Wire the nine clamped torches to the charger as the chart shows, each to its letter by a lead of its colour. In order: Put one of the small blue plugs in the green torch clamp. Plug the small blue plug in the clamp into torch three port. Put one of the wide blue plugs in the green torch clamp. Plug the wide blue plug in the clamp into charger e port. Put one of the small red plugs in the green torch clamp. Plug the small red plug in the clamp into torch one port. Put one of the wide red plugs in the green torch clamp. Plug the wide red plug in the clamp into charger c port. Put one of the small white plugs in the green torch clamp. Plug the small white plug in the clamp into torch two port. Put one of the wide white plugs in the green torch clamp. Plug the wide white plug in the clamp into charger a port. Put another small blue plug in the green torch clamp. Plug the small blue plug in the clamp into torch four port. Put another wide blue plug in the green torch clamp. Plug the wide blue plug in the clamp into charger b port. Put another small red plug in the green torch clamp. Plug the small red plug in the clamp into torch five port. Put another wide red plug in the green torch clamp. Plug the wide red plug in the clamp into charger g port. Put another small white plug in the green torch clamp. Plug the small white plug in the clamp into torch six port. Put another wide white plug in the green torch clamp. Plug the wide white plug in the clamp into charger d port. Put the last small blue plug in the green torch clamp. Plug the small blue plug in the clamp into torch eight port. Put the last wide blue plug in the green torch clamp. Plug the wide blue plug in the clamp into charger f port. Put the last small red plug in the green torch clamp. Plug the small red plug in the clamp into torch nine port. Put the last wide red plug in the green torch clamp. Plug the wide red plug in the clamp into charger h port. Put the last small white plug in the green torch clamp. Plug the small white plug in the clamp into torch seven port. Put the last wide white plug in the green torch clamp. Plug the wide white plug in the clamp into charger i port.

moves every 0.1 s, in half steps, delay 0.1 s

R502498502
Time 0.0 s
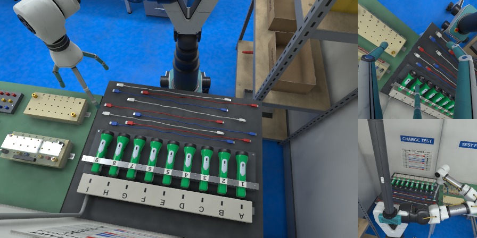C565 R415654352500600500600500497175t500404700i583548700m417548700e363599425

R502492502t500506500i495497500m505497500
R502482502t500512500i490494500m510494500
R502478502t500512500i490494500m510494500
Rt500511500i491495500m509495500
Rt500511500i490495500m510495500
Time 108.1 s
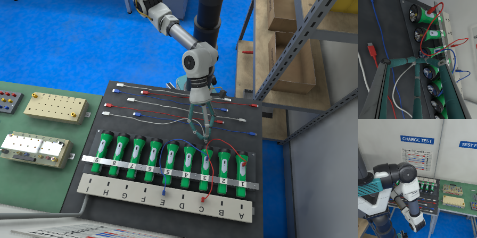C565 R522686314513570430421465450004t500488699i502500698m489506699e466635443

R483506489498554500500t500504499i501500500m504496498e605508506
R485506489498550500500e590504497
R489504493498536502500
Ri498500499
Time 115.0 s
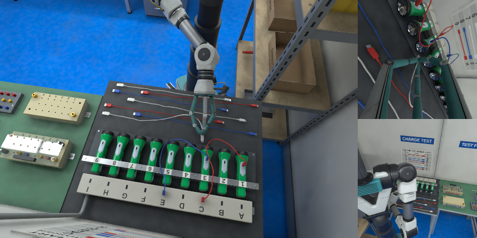C565 R520684321497555417414456475001t500494699i507504699m494504700e477632458

R532418526526466524500e465510466
R536422505528464524500e477524436
R537430483528462526500t500509497i489494496m512493495e493536404
R540438469530462526500t500510497i488493495e509542379
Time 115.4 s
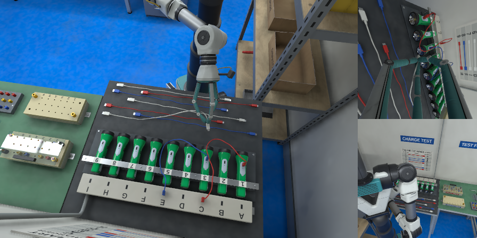C565 R524673327503565424425452455001t500494699i507504699m494504700e471632456

R539446453530462526500t500511496i486493494m514491493
R538452445530462526500m514491494
R538456439530462526500
R537460437528462526500
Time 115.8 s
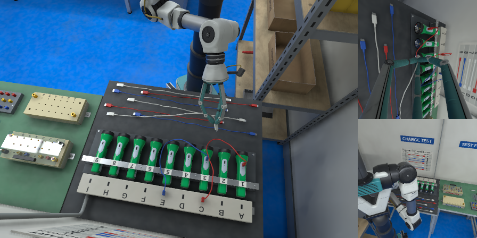C565 R530665322508577436443451434000t500495699i507504699m494504700e474638436

R535462435528460526500t500509496i488493495m513492494
R531468435526460526500t500508497i489494496m511493495
R523476436524460526500i490495496e529486351
R517488437522460526500t500507497m510493495
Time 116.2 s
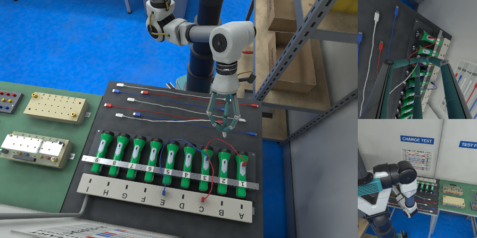C565 R536660313508586450465456417001t500495699i507503699m494504700e481640412

R509498437520458527500
R505508439518458527500
R501512440516456527500m510494496
R502516442516458525500
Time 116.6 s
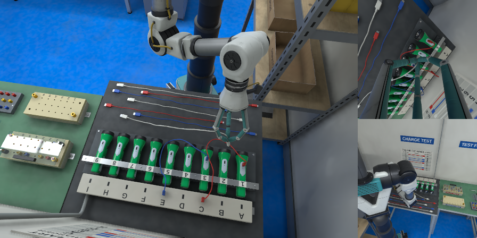C565 R537660303505592462491462408001t500494699i507503699m494504700e483637392

R502518444518460525500
R504522450522462524500
R507526455528468526500
R507528461532472526500
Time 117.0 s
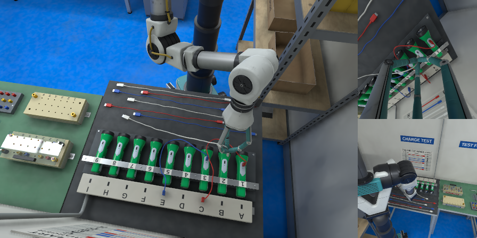C565 R537663295499596472516472405001t500494699i507503699m494504700e484632378

R510530467536478525500
R510530473538482525500
R509520483529488518500
R505510492517494511500
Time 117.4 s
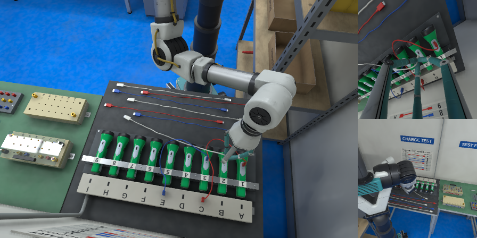C565 R538669290488599489532493405001t500494699i507503699m494504700e491625365

hold
hold
hold
hold
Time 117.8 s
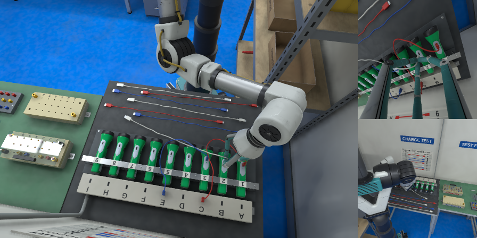C565 R538670289484599496535502406001t500494699i507503699m494504700e494621361

R502504504500502502500
R504510506500506504500
R504510506
R504506506
hold
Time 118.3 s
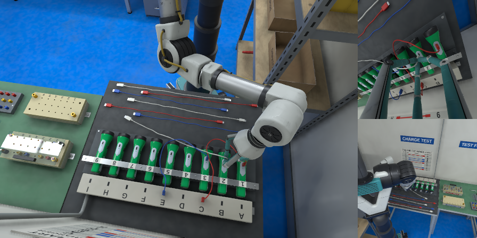C565 R538672289483598497533503406001t500494699i507503699m494504700e495621361

hold
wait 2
R502498502
R502500502
R502504502
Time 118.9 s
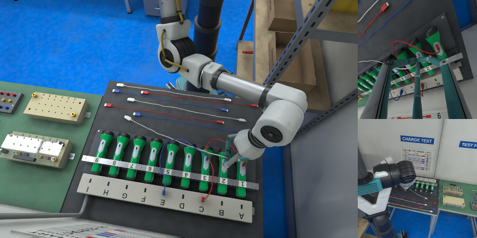C565 R538672290482598497532503405001t500494699i507503699m494504700e496622361

R502508502
R500510502500500498500
R498512504502500496500
R496514506502500494500t500509497i489494496m512493495
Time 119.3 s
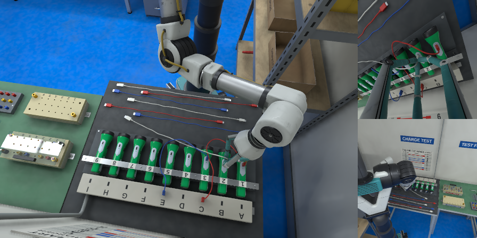C565 R539673289482598497532503405001t500494699i507503699m494504700e496622361

R494518506501500492500t500510497i488494495m513492494
R496520506t500511497i487493495m514491494
R496522506
hold
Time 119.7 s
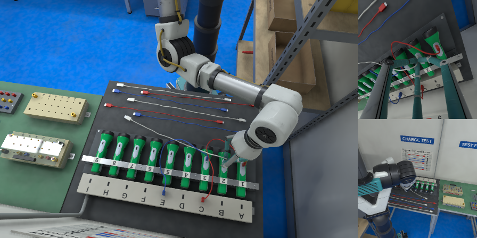C565 R538674289486599497532502405000t500495699i506503699m494504699e494622362

Rt500510496
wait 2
R500506504t500509497i489494496m514492495
R500498502m513492495
R502496502t500504498i493496497m509495496
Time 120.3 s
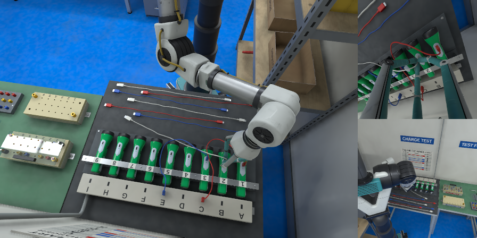C565 R538675290487599497532501405000t500495699i506503699m493504700e494623363

Rt500497499i501501499m500500498
Rt500492501i506504501m495503500
Rt500492501i506504501m494504500
Rt500494501i505503501m494503501
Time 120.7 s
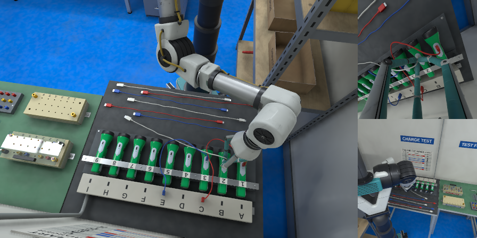C565 R538675290486599498532502405005t500491699i508504698m492504699e494623363

Rt500498500i502501500m498501500
hold
R500494502t500499500i501501500m499501500
R502470504496500498500
R505442508492500497500t500498500i502501500m498501500
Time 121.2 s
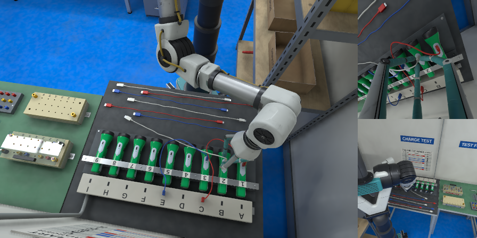C565 R538675290486599498532502405017t500485700i513507699m487507699e494623363

R501416514483498493500e474504502
R492408521479496492500t500498500i502501500m498501500e438502497
R468420532475492492500t500498500i502501500m498501500e404506505
R443442544476486496500e385512521
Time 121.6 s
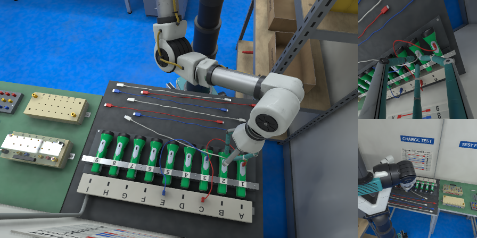C565 R539665290489599491533495406022t500483700i515509699m485508699e491623363

R414470559480480500500
R393490568482476503500
R377504573486474507500
R369512574489472511500
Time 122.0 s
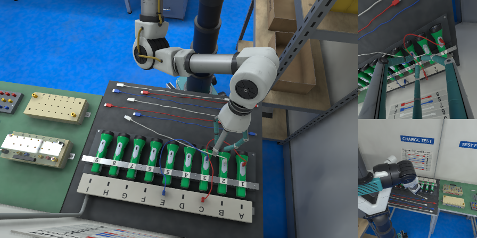C565 R528658297493597478541482410025t500481700i517509699m484509700e472626369

R371516574495472514500
R373518570501472518500
R381522565510472521500
R386524561518472527500e394456528
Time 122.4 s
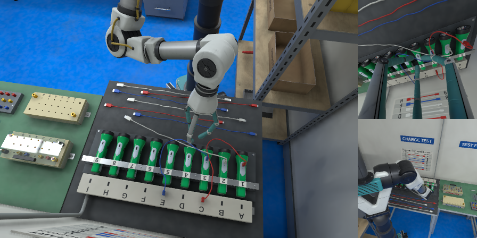C565 R507661308490596472555482418025t500481700i517509699m484509700e449626381

R392526558524472530500e394434498
R396528556529474534500e389406468
R396530556531474536500e388384450
R396528556533474536500e398372443
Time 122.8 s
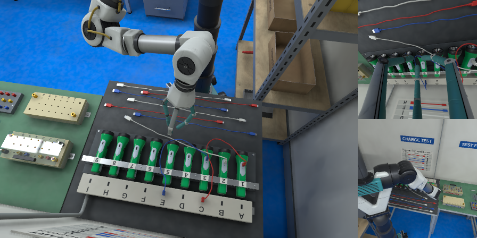C565 R487666318478596481570502428025t500481700i517509699m484509700e427612381

R394530556533474536500e414374448
R394530558533474536500e435398465
R394532558533474536500
R398532556533474534500
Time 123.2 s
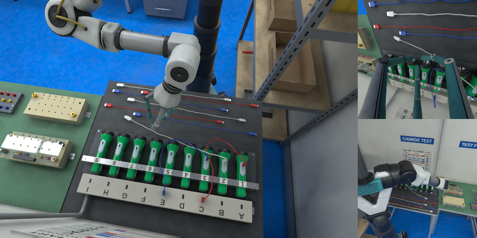C565 R472670326463593491576524440025t500481700i517509699m484509700e418599375

R404534553535474534500
R411538547535476534500
R431546537536478531500e510506493
R448552528538482531500e526514476
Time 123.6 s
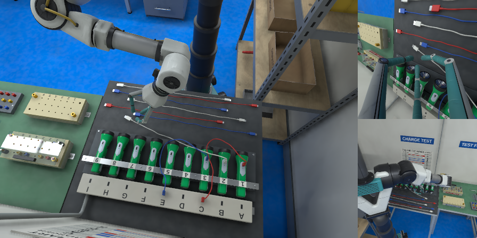C565 R455675335448585501577548457025t500481700i517509699m484509700e414593375

R467560517542484529500e545522457
R481560507540486527500e557530454
R490544503530490520500e547526464
R496524502
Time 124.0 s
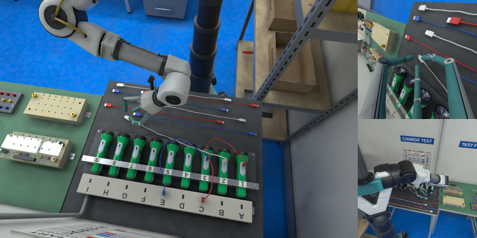C565 R447685339433573515570569479025t500481700i517509699m484509700e422598369

hold
hold
hold
R502498502500500500500
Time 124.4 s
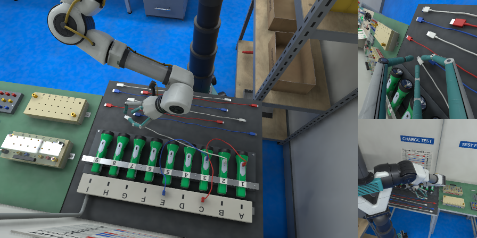C565 R446687340430570517568572484025t500481700i517509699m484509700e423599368

R500500502
R490512499e499492492
R481524493e499486486
R481528493e501488486
R488526495500502500500
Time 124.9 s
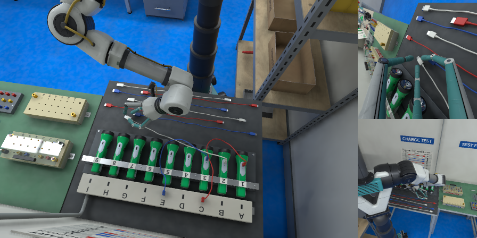C565 R445688339430570517568572484025t500481700i517509699m484509700e423598367

R496522500
R500518502
hold
R500508504i500505501
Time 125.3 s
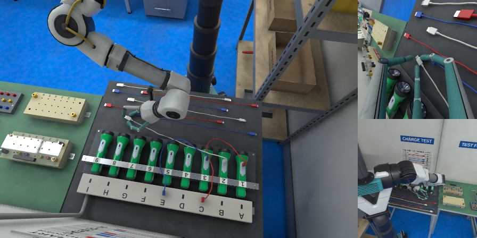C565 R443692338430569518567572483023t500481700i516505699m484508699e424598366

Ri500508502m500503501
Rt500505500i495504501m504500501
Ri495504501
Rt500505500i495503501m505500501
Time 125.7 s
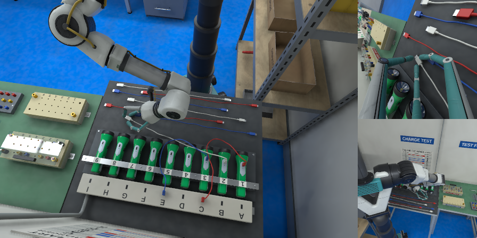C565 R444693338430570518568572483018t500484700i514502699m485505699e424598366

Rt500505500i499505501m501503500
Rt500505500
Rt500505500
Rt500505500
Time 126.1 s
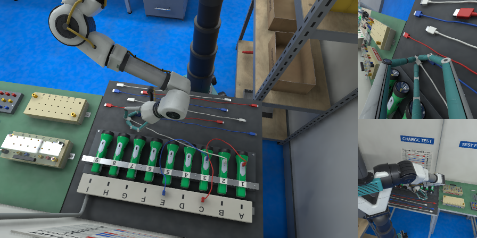C565 R443693338430570518568572483012t500490700i513501699m486505699e424598366

R500502502t500505500i500506501
Rt500501499i497504500m502502500
Rt500504498i491501498m508499498
Rt500506497i489500497m509498497
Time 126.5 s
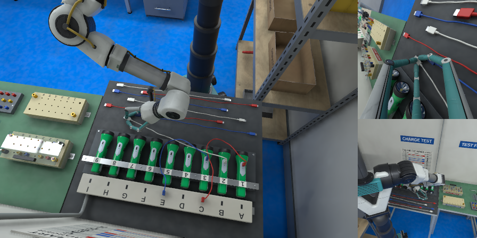C565 R443693338430570518568572483010t500494699i513501699m486505699e424598366

Rt500505498
R500496504
R500488504
R504478502500490500500m509498498
R510468501500476500500
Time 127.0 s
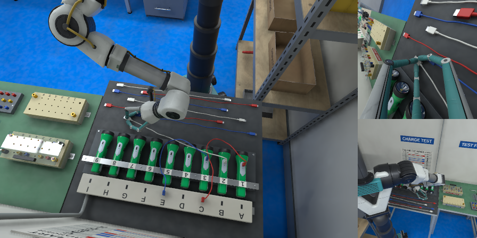C565 R443693338430570518568572483006t500497698i512502698m487505698e424598366

R518464501500462500500t500501500i490498497m510497497
R526470498500452500500
R532476496500448502500
R536484493498446502500
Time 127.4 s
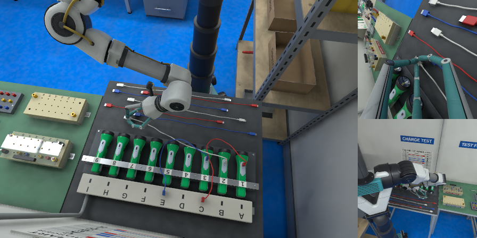C565 R445688337429570506570572494006t500497698i511502698m486506699e422596366

R538488493498446502500i490499497
R539490491500446500500
R539490491500444500500
R539490489500444500500t500501500
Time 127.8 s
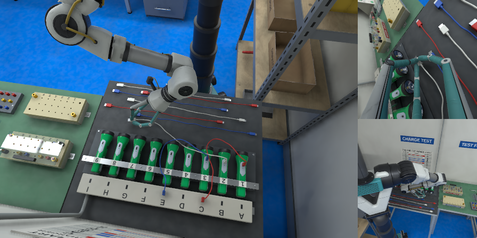C565 R451686334430569483567572517006t500497698i511502698m487506699e423597366

R537490489500444500500t500500501
R537490489500446500500
R535492489500446500500t500500499m511497497
R535492489500446500500
